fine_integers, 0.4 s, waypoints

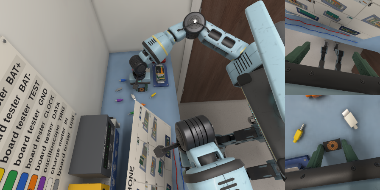R 600 -357 13, 1 0 -100, 100 -5 1, 47. L 460 77 217, 0 0 -100, 0 -100 0, 110. Base. Camera 555 204 796, 5 -55 -83, -99 5 -9
60026,-35723,1261,22684,21681,85,4682,46047,7737,21678,31415,1,12,11000,0,0,0

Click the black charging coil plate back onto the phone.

60021,-35707,1739,22671,21685,87,3106,46052,7733,21673,31415,1,11,11000,3,-3,0
